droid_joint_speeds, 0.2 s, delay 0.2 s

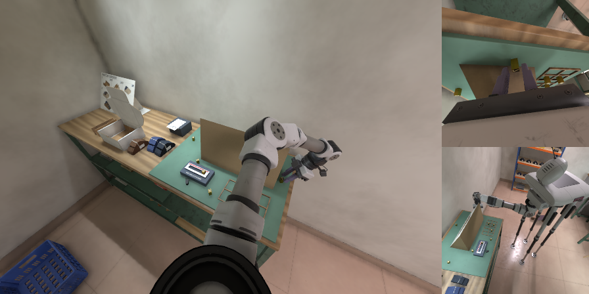R joints 26 102 126 70 72 91 15, 634 -391 871, 11 49 -86, -98 21 -1, 27. Torso joints 682. Base. Head -9 43. Camera 252 -12 1479, 72 -11 -68, -15 -99 0

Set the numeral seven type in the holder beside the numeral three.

[-0.01, 0.00, 0.00, 0.02, 0.01, -0.01, 0.00, 0.88, 0.000, 0.000, 0.000, 0.00, 0.00, 0.00]
